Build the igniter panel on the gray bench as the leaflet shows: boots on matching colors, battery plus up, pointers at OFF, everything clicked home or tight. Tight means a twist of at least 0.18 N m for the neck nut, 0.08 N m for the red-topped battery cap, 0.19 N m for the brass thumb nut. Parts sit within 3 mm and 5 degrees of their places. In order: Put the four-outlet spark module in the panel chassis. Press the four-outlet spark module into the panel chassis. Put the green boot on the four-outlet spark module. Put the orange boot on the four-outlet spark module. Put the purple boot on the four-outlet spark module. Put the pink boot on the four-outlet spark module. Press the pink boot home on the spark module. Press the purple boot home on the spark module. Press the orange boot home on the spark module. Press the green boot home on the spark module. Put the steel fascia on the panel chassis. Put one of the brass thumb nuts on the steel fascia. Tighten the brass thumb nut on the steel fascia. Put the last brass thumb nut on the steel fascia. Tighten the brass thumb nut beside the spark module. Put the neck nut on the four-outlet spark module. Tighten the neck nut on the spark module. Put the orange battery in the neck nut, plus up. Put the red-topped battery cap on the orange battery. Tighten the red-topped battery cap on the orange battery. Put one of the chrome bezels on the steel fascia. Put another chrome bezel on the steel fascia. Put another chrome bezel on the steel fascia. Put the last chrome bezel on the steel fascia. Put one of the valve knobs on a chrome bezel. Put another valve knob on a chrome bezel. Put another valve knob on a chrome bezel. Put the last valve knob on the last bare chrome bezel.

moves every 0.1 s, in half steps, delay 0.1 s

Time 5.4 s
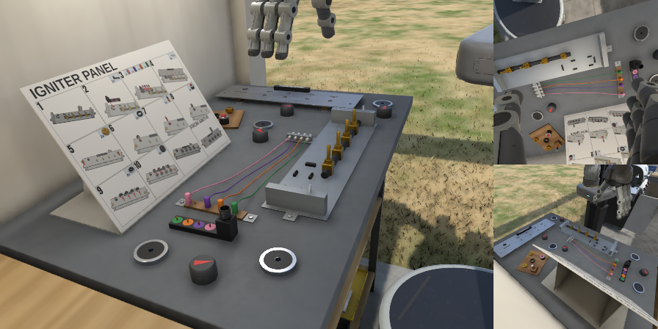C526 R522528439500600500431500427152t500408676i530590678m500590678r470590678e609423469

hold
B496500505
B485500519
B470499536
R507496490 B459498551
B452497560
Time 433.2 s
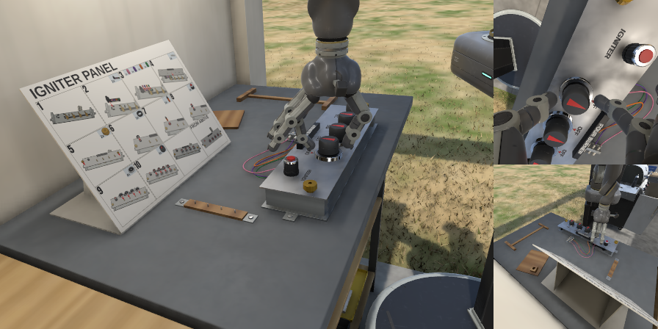C526 R537582442499600501400499504055t500460675i530618662m500538678r470618662e584426439

R500460500i500503498
R500430500
R502410501
R500402500
R500402500
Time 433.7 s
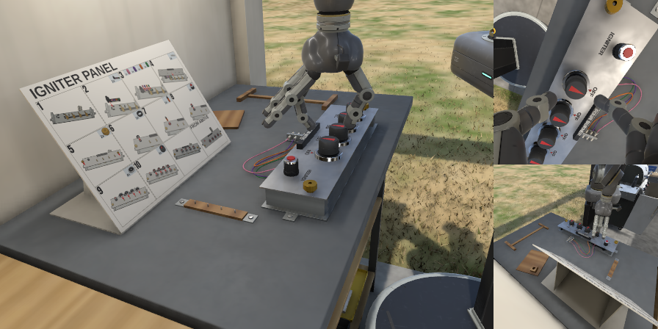C526 R537568442499600501400499504055t500460675i530625657m500538678r470625657e598421441

R500410500
R500426500
R500448500
R498474499
R498492499
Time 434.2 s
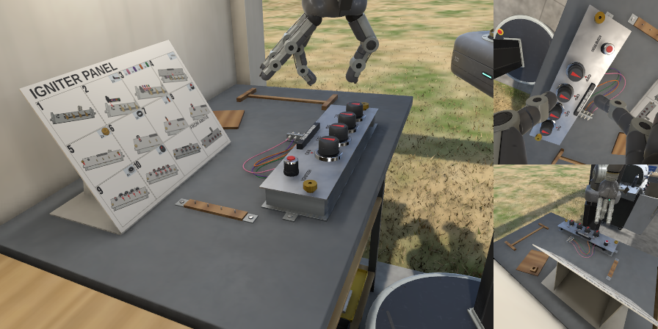C526 R537546442499600501400498505055t500460675i530625657m500538678r470625657e616416445

hold
hold
hold
hold
hold
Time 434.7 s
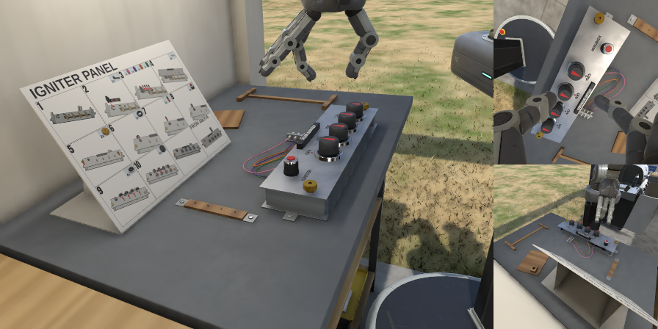C526 R537545442499600501400499504055t500460675i530625657m500538678r470625657e616416445

hold
hold
hold
hold
hold
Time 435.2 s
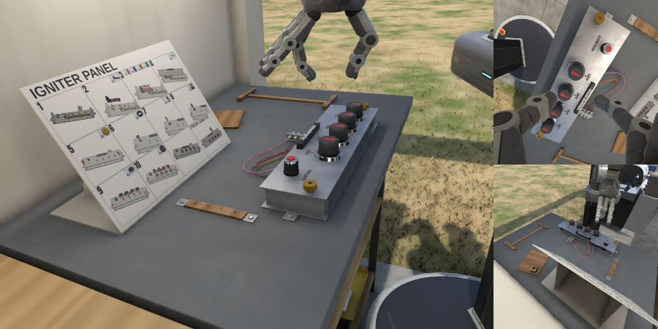C526 R537545442499600501400499504055t500460675i530625657m500538678r470625657e616416445

done
